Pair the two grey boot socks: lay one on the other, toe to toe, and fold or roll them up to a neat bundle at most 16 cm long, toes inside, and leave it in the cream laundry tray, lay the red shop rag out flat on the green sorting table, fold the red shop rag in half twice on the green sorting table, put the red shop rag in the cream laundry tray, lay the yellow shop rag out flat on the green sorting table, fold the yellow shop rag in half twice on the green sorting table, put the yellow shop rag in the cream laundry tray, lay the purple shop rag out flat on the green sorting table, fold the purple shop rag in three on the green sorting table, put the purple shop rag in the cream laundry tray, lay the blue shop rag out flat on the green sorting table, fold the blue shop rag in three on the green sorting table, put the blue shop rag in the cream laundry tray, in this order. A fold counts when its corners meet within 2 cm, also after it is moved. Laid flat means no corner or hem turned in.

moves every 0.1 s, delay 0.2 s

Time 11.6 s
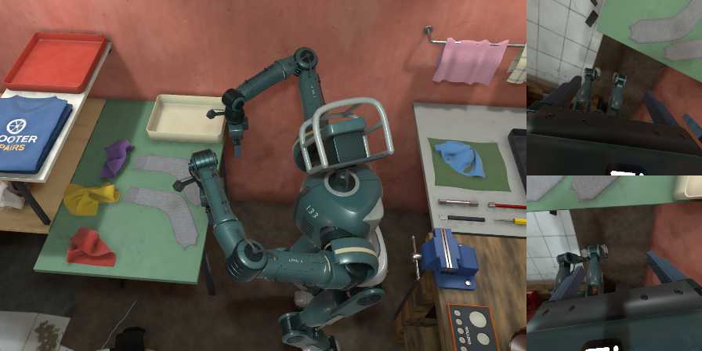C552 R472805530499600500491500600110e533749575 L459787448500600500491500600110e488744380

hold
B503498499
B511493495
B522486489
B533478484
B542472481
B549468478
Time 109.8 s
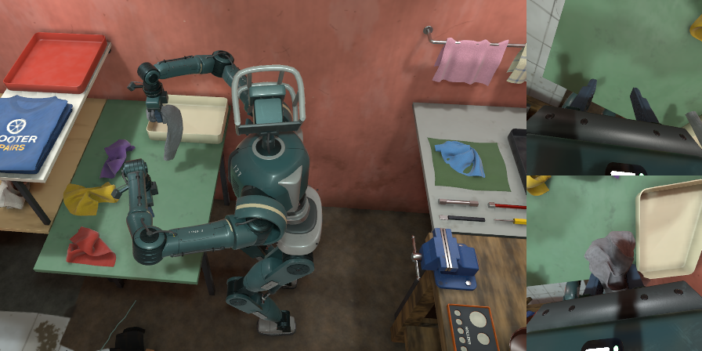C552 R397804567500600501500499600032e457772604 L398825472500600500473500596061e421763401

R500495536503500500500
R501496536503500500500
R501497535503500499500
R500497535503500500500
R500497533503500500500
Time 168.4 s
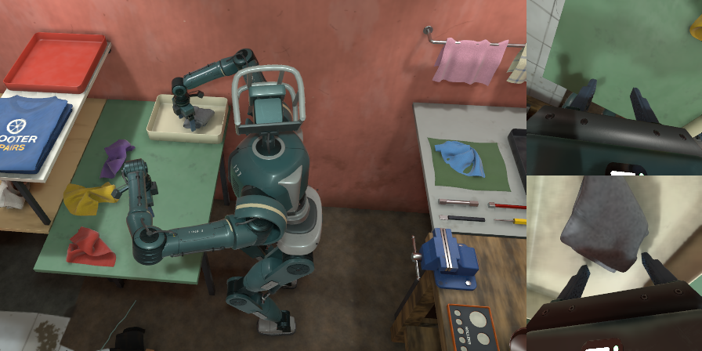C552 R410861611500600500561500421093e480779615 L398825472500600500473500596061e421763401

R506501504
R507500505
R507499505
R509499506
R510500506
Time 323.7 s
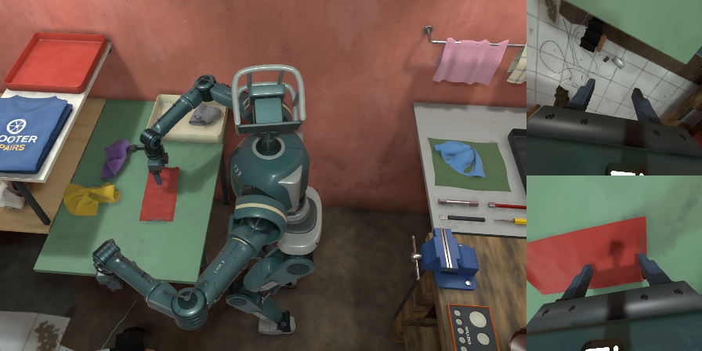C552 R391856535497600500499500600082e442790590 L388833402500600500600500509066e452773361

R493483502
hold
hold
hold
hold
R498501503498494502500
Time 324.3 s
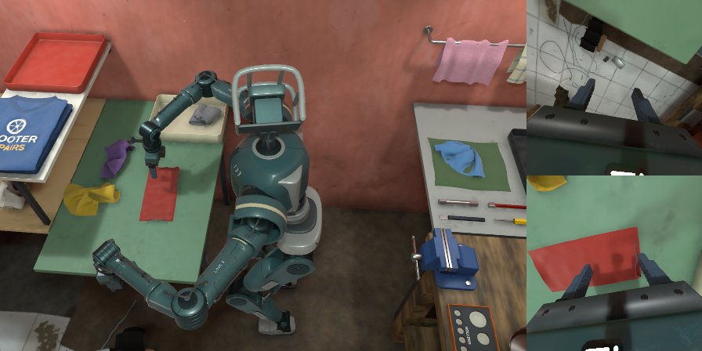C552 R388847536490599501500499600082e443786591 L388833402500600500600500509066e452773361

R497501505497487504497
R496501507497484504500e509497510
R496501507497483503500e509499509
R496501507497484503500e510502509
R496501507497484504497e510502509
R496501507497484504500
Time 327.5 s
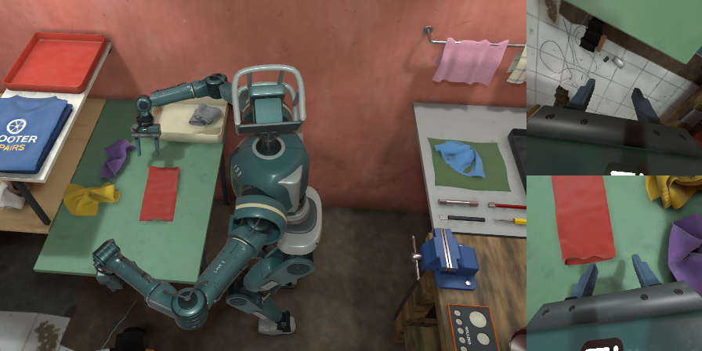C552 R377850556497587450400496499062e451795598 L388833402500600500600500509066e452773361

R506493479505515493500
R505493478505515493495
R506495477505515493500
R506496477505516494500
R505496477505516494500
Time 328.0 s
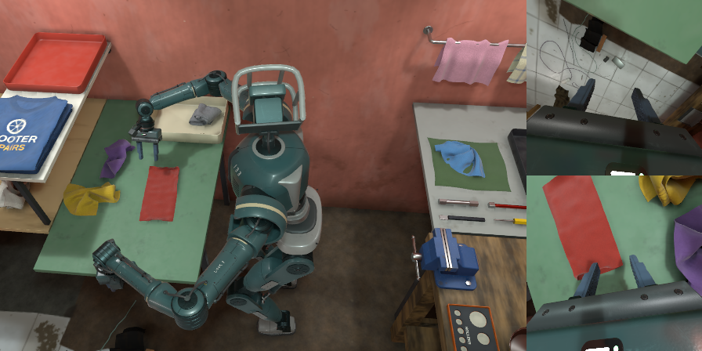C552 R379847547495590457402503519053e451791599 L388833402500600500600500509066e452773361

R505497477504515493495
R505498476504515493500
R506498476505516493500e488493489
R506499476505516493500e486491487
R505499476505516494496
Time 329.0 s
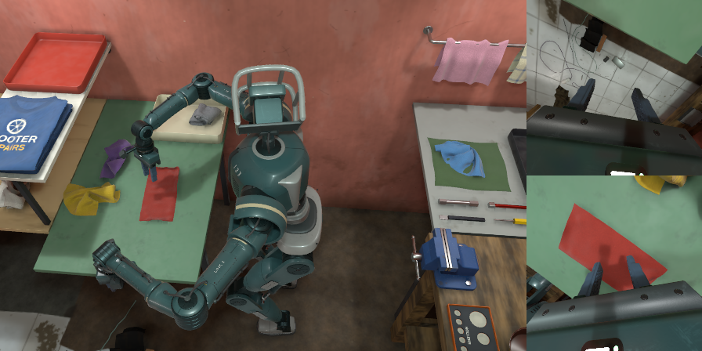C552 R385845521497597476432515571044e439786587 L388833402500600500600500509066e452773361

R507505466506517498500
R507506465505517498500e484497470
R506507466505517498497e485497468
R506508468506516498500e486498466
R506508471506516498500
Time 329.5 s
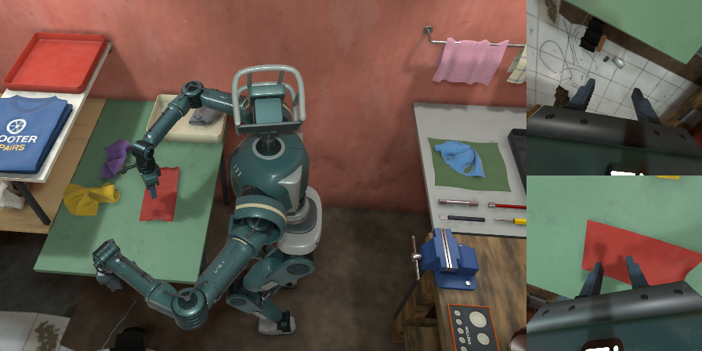C552 R389847503495599488457509590041e431785573 L388833402500600500600500509066e452773361

R504508475505517498500
R504509479505517498496
R503510485505516498500
R501510490505514499500
R500513495503509499500
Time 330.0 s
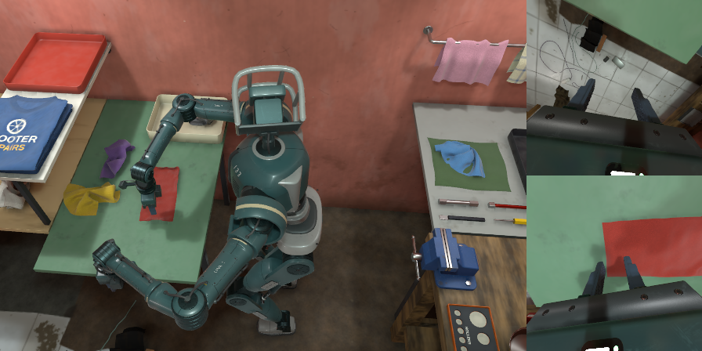C552 R392852488498600499486501599034e425785555 L388833402500600500600500509066e452773361

R501517499
R500521501
R500521500
R500518499
R500512500500500500495
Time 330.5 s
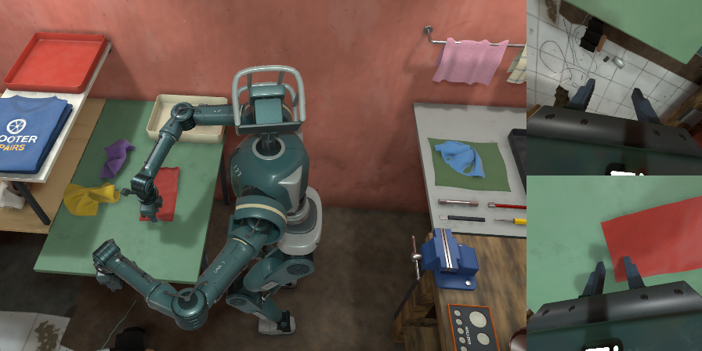C552 R392860486500600504500496600034e424789549 L388833402500600500600500509066e452773361

R500506502
R500503503501500500491
R500503503
R500503503501500500496
R500503504
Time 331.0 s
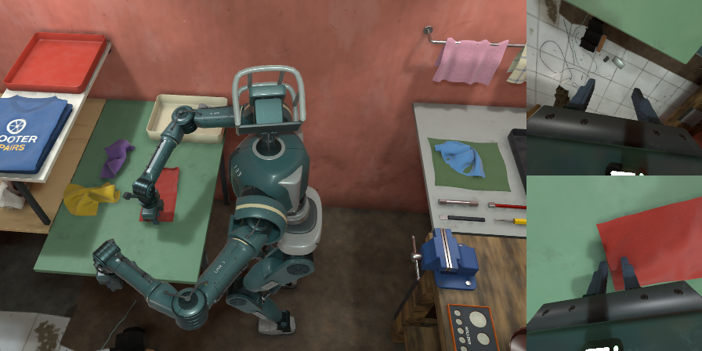C552 R392865486500600505500495600024e425792549 L389832402499600500600500509066e452773361

R500503504501500500494
R500503504
R500503504502500500496
R500503505
R500503504503500500497
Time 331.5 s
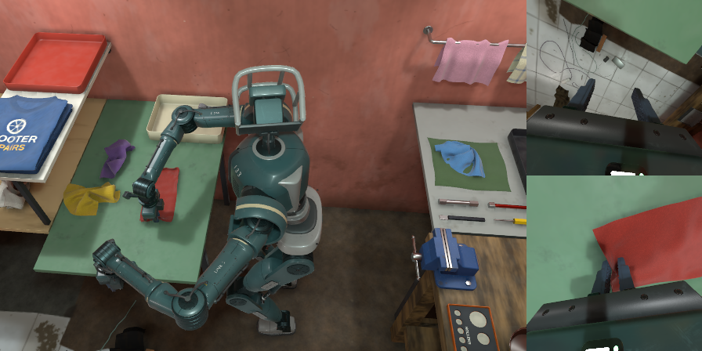C552 R392865487499600506500494600014e425792549 L389833402500600500600500509066e452773361

R500503505504500500500
R500503504504500500500e499495495
Re499497496
hold
hold
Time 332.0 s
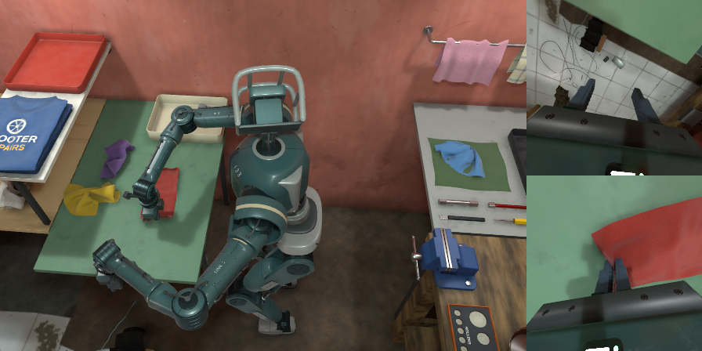C552 R392865489499599511500489599007e424791548 L389833402500600500600500509066e452773361

hold
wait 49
R500493505498500499500
R501483508496500499500
R500477510495500500495
R501477510494500500500
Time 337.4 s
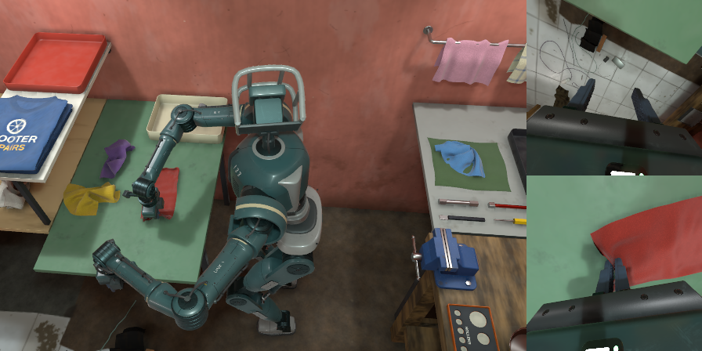C552 R392863490500599510500490599005e424790548 L388833402500600500600500509066e452773361

R500478511495500500500
R500478512495501500500
R501479513495501500500
R501480515495500500500
R500482517495500500500e508491523
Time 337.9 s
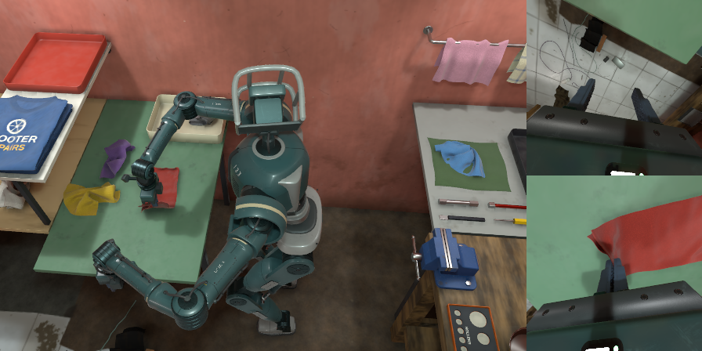C552 R392851496499600500501500600003e426785560 L388833402500600500600500509066e452773361

R500484517494500500500e509491524
R500485518494500500500
R501485520495500499500
R501487522495501499500
R500491522495501500500
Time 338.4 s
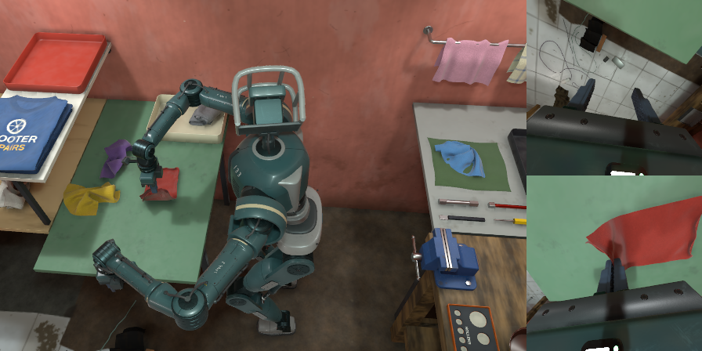C552 R392841505499600490501510600003e431781573 L388833402500600500600500509066e452773361

R500495523494500500500
R501497524494500500500
R501499525494500500500
R500500524494500500500
R500502524494500500500
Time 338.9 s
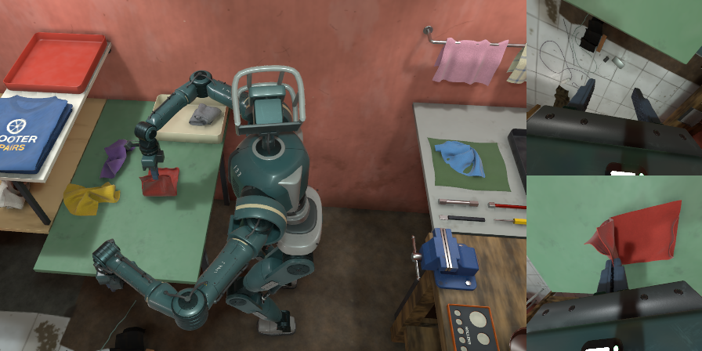C552 R393838518499598481501519598003e438782586 L388833402500600500600500509066e452773361

R501504524495501499500
R501508523494501499500e517505516
R500512521494500500500e517506515
R500515520494500500500e516508513
R500516519495500500500e514509511
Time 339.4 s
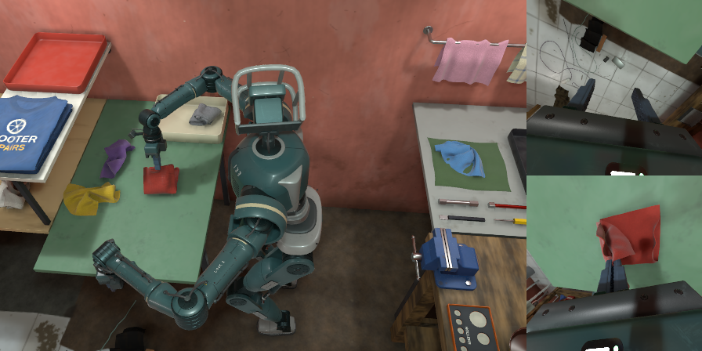C552 R393840531500595470502530595003e447785596 L388832402500600500600500509066e452773361

R500516518495501500500e514509510
R500519517494501500500e512510508
R500519514493500500500
R500520513493500500500
R500520510492500500500
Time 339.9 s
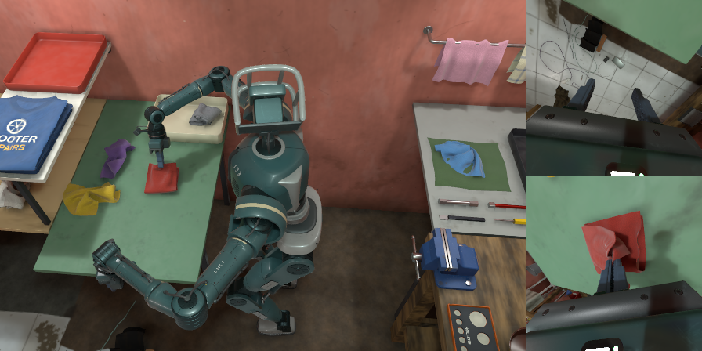C552 R393849540499592460503540592003e455789602 L388833402500600500600500509066e452773361

R500519509492501500500
R500512505495501500500
hold
hold
hold
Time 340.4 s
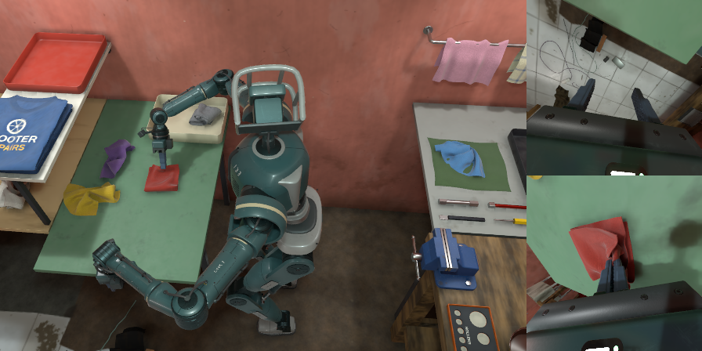C552 R393857545499587450503550587003e459795604 L388833402500600500600500509066e452773361

hold
R499505501
R498510501
R497511502
R498507502499500500510
R499502503499500501507
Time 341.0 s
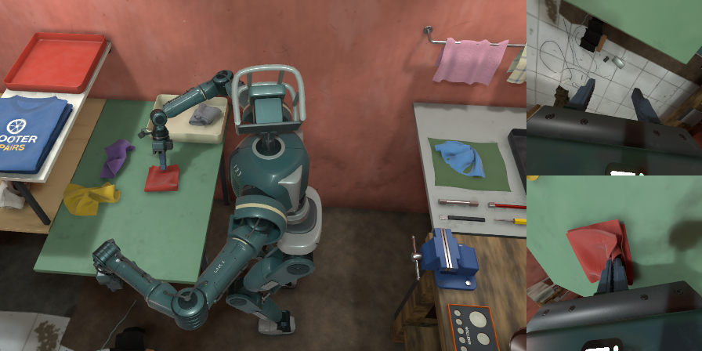C552 R392860545499587451503549587003e458796604 L388833402500600500600500509066e452773361

R500499503500500501515
R500497504
R500496504500500501517
R500496504
R500496503500500500508
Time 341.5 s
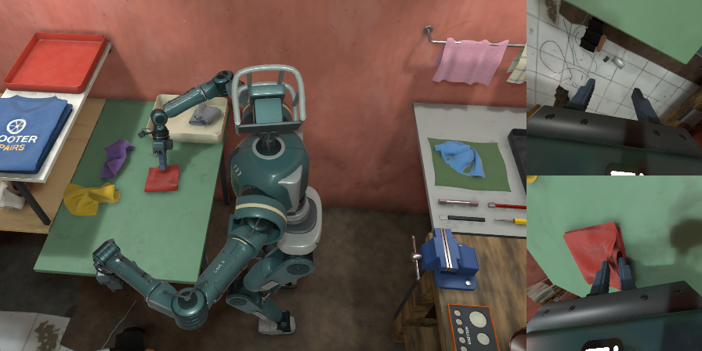C552 R392860547498587450503550587022e459796604 L388833402500600500600500509066e452773361

R500496504
R500497505501500500500
R501498509504500500500
R501499513507500500500
R501500515509500500500
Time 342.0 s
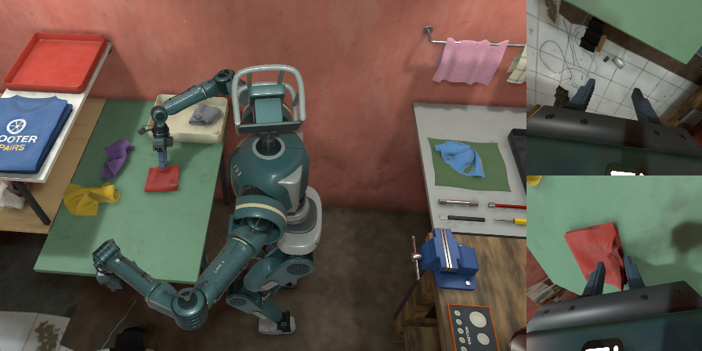C552 R392859549498587451503549587034e460795605 L388833402500600500600500509066e452773361

R500499516509499500506
R499495513507496501500
R497489510504494502506
R494482507503492503500e495489499
R492478505503492503500
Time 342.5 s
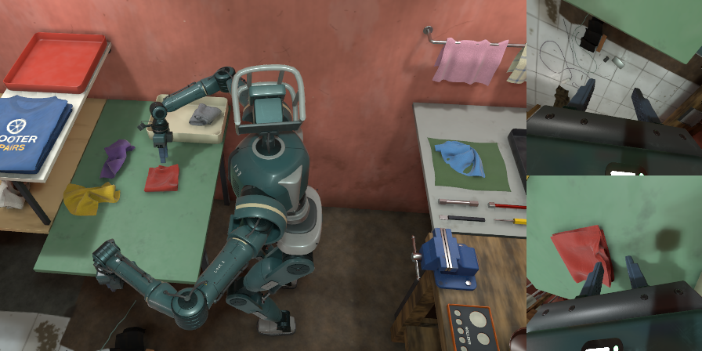C552 R392857557498593463499537593044e460793606 L388833402500600500600500509066e452773361

R495484502502495502500
hold
hold
hold
R502501493506502499497
R504501487513503499495
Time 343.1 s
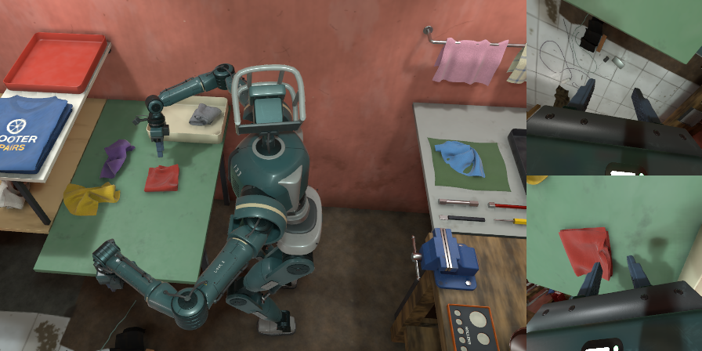C552 R389850558498594466489533594045e459789605 L388833402500600500600500509066e452773361

R505502484516504499500
R505503485516505499500
R505504488516505499500
R504504490516505499495
R502504493516505499500
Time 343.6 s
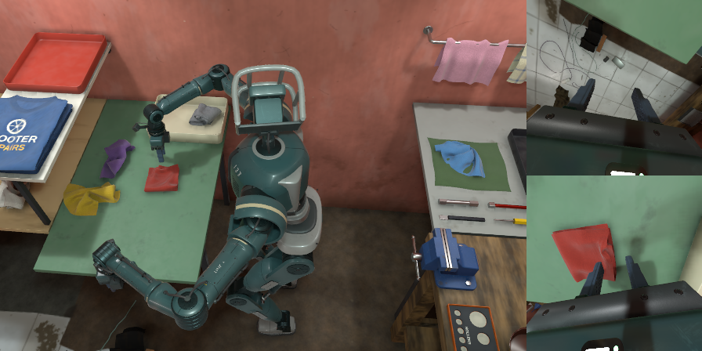C552 R391851552498599486495514599040e453787602 L388833402500600500600500509066e452773361

R501505496515504499500
R500508498509503499500
R500512499
R501516500500500500500
R501517500e499503499
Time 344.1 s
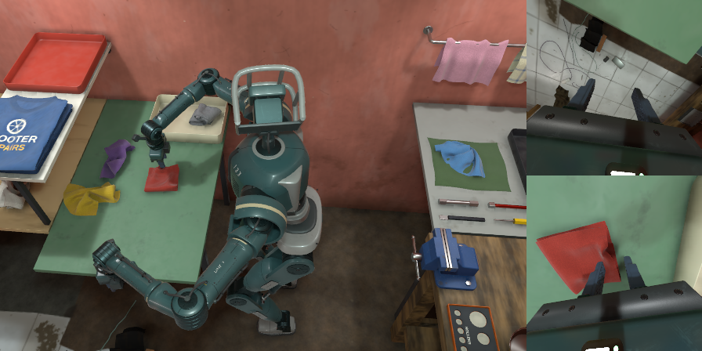C552 R392854549500599512503488599035e445786594 L388833402500600500600500509066e452773361

R500515500e498502498
R499510500500500500495e499505498
R500505499e500504499
R500501497499500500493e499499499
R500500497e499500499
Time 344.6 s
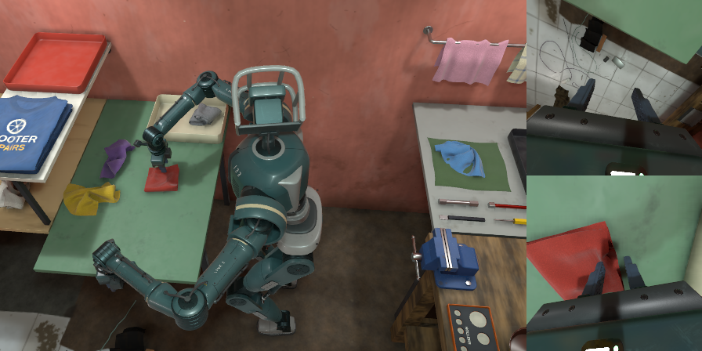C552 R393861549500599512503488599032e444789593 L388832402500600500600500509066e452773361

R500500497500500500495
R500500497500500500500
R500499497499500500495
R500499497
R500500497499500500495
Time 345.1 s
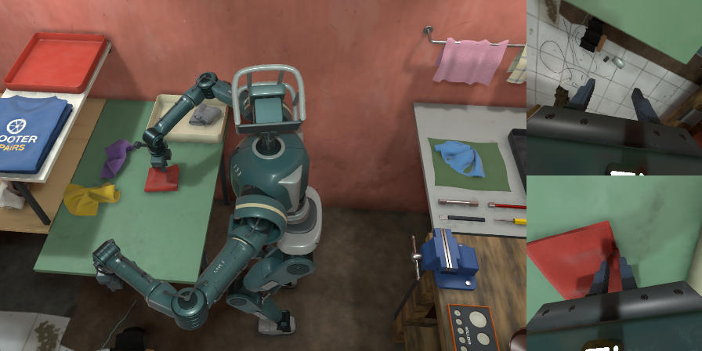C552 R393862547500599512503488599020e444789592 L388833402500600500600500509066e452773361

R500500497
R500500497499500500500
R500499497498500500500
R500499497498500500491
R500500498496500500500
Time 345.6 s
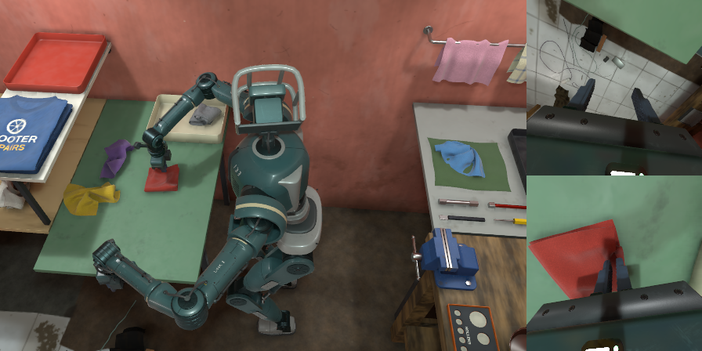C552 R393861546500599510503490599009e443789592 L388833402500600500600500509066e452773361

R500500499495500501500
hold
R500499500499500500500
hold
R499500500
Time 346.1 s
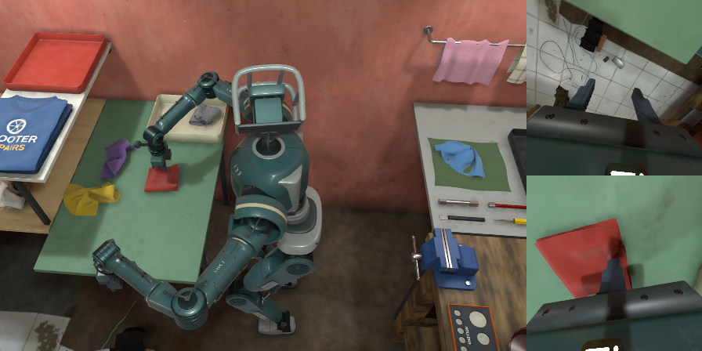C552 R393861545499600504503496600000e445790594 L388833402500600500600500509066e452773361

hold
hold
R501490498499497500510
R502480497498494500508
R502478496498493500500
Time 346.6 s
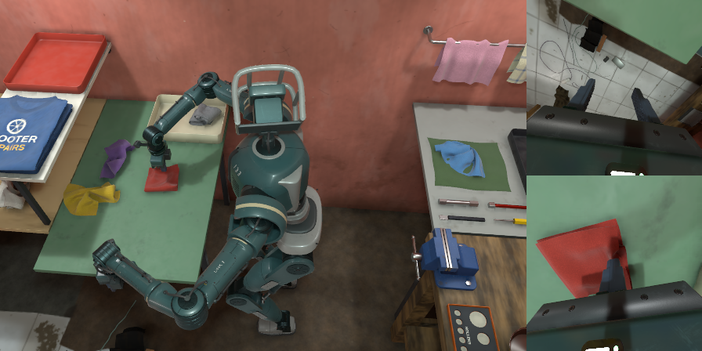C552 R392861545499600504503496600000e445790593 L388833402500600500600500509066e452773361

R502484496498492500504
R502491496499488500500
R502496496500485500508
R503499496500483500500
R503499496500483500503
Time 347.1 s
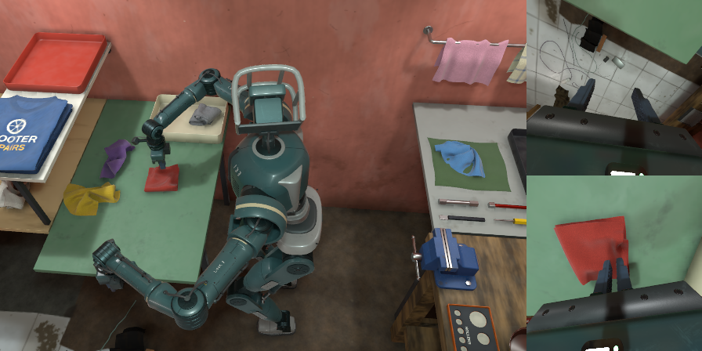C552 R393852543499600501489499599010e446786595 L388833402500600500600500509066e452773361

R504500496500483500500e499497499
R504500496501482500504e499494500
R505500496501482501500e500498500
R505499495500483500504e501500501
R505499496500483500500
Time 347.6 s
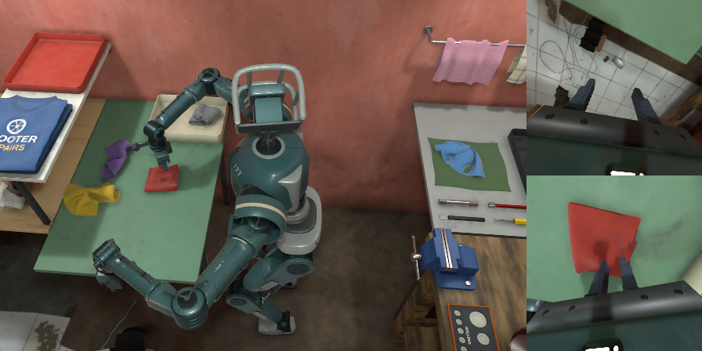C552 R395852541498600501458498591021e446785595 L388833402500600500600500509066e452773361

R505501496501483500503
R505499496501483501500
R506499496500482501504
R505500497500482500500
R505500497500483500504
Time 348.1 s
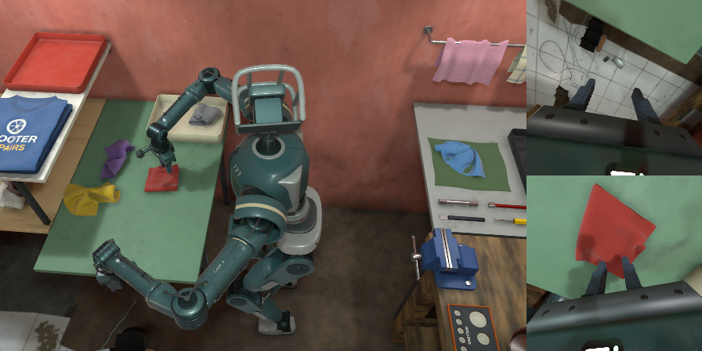C552 R398852538497600502431497573028e446785595 L388833402500600500600500509066e452773361

R505500496501483500500
R505500497501483501504
R504500497500483501500
R504500497500483500504
R503500497500483500500e499496499
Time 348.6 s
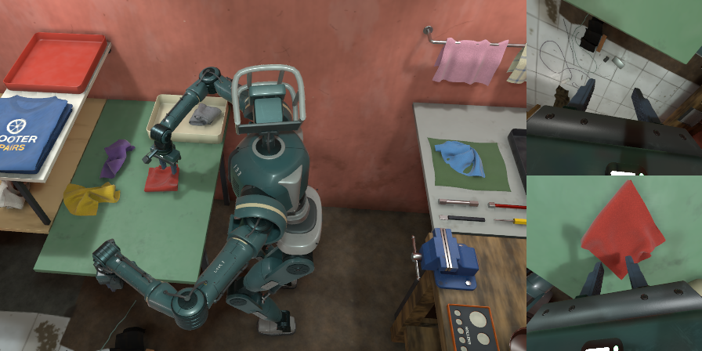C552 R401852537496600501412496547040e446785596 L388833402500600500600500509066e452773361

R503500498501483500503
R503500499501482500500
R503500499500482500504
R502500499500483501500
R501501499500485501500
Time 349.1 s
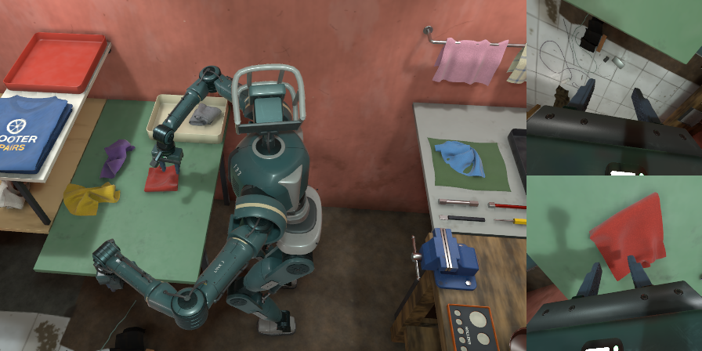C552 R403852535495600501401495516047e447784596 L388833402500600500600500509066e452772361

R500507500500490500500
R500515500
R500523500
R500527500
R500524500
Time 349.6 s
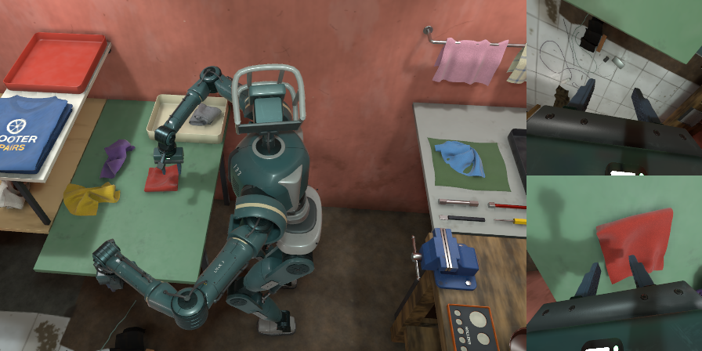C552 R403855535494600499400494494051e447786596 L388833402500600500600500509066e452772361

R499518500500500500495
R498509500
R498503499500500501491
R498503500
R498503500500500500495
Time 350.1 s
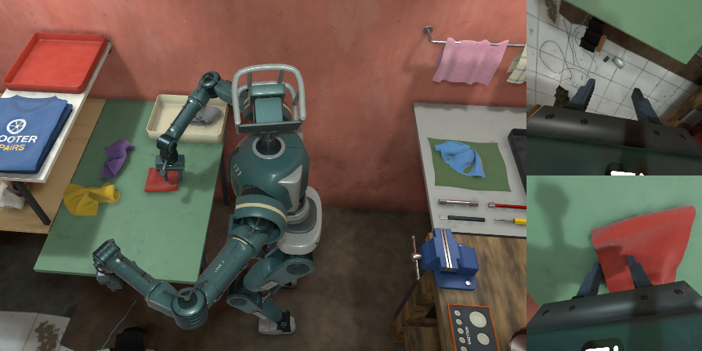C552 R403865535494600500400494494046e446790595 L389832402499600500600500509066e452772361

R497503500500501501500
R498503500500501501495
R497503500
R497503500500500501495
R496503500
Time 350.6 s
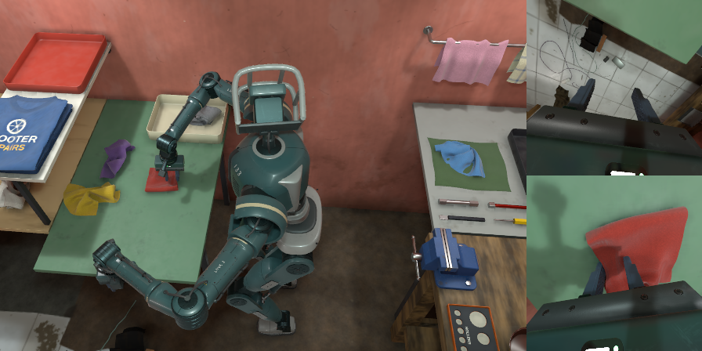C552 R401865535492600500400492495033e446790595 L389833402500600500600500509066e452772361

R497503500500500501495
R496503500e498498499
R498503500500500501496
R497503500500500502500
R498503500500500502495
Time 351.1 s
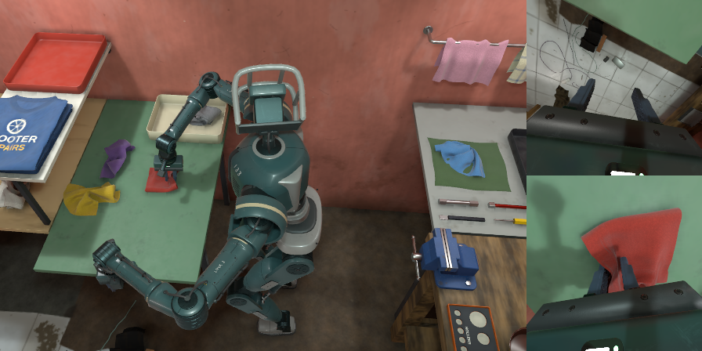C552 R400865535491600500401491494023e446790594 L389833402499600500600500509066e452773361

R497503500500500503500
R498503500500500502496
R497503500500500503500
R497503500500500504496
R496503500499500505500
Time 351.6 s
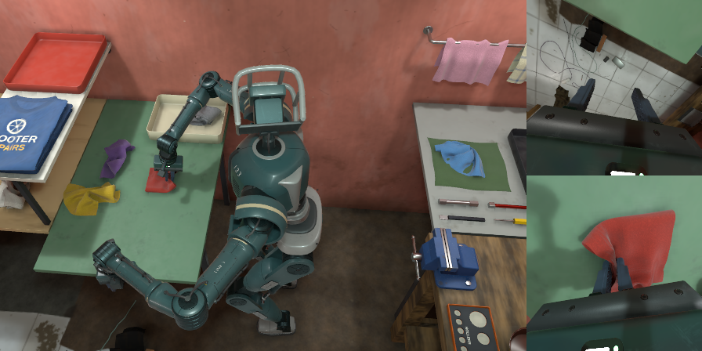C552 R399865535486599499401486494012e446790595 L389832402499600500600501509066e452773361

R497503500499500505500
R497503501500501503495
hold
hold
hold
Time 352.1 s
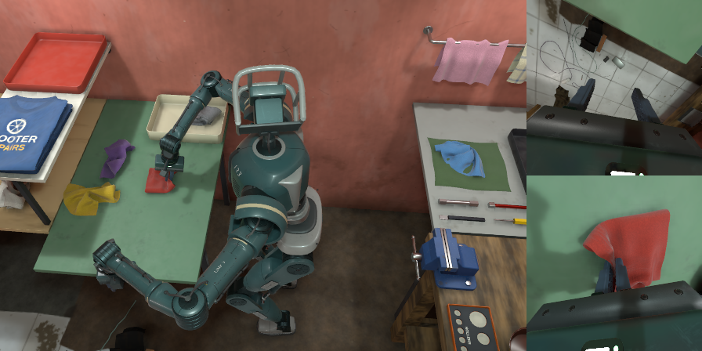C552 R398864535479598499402479495007e448790596 L389833402499600500600500509066e452773361

hold
R499503500500500500500
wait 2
R497495501500500499500
R494487501500500498500
R491481501501500498500
R491478500501500497500
R489476500501500495500
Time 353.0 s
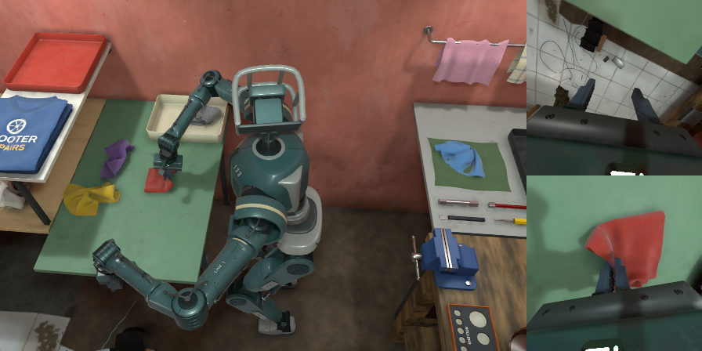C552 R396862535480598499402480495006e447789596 L388833402500600500600500509066e452773361

R487476500500500493500
R486476500500500492500
R486474500501500493500e488485488
R489472503501502494500
R492471507500504495500
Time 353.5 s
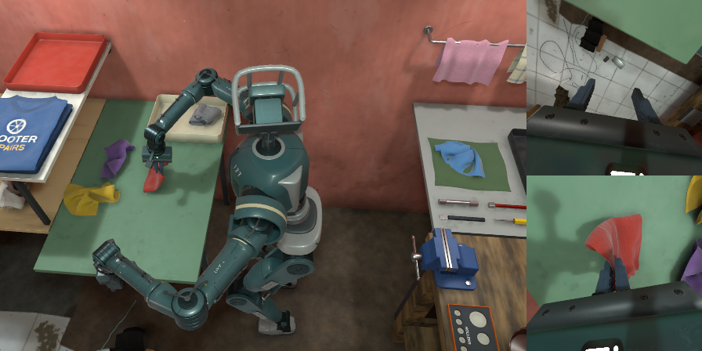C552 R390850535490599499401490495006e443784592 L388833402500600500600500509066e452773361

R494471514500506496500
R496471518500507497500
R499473521500509498500
R502477522500511499500
R504480524500513499500
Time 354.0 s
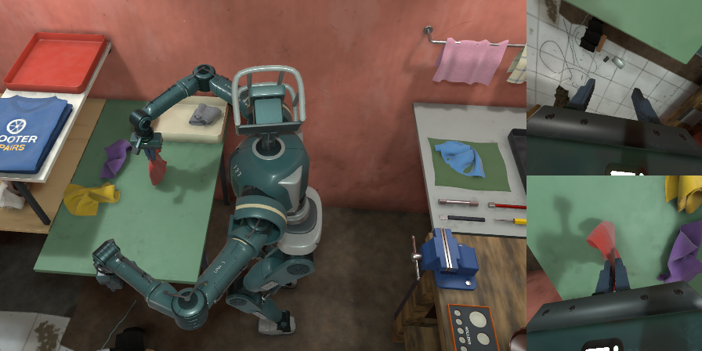C552 R386834540498600500400498502006e442777590 L388833402500600500600500509066e452773361

R506481527500514499500
R508483530500514500500e518491516
R509486529500513500500
R506492519500508500500
R502498507
